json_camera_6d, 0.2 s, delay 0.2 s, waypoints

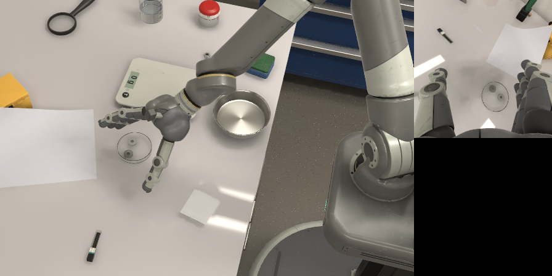R -178 32 1461, -72 60 36, -51 -80 32, 152, tips 0 -92 176, 30 90 178, 0 90 178, -30 90 178. Camera 1307, 4 -58 -82
{"arm": {"position": [-0.178, 0.032, 1.461], "rotation": [-0.482, -0.050, -0.875, -0.506, -0.799, 0.324], "gripper": 0.152, "thumb": [0.000, -0.092, 0.176], "index": [0.030, 0.090, 0.178], "middle": [0.000, 0.090, 0.178], "ring": [-0.030, 0.090, 0.178]}}

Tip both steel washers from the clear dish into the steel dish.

{"arm": {"position": [-0.180, 0.003, 1.487], "rotation": [-0.474, -0.098, -0.875, -0.432, -0.840, 0.328], "gripper": 0.152, "thumb": [0.000, -0.092, 0.176], "index": [0.030, 0.090, 0.178], "middle": [0.000, 0.090, 0.178], "ring": [-0.030, 0.090, 0.178]}}
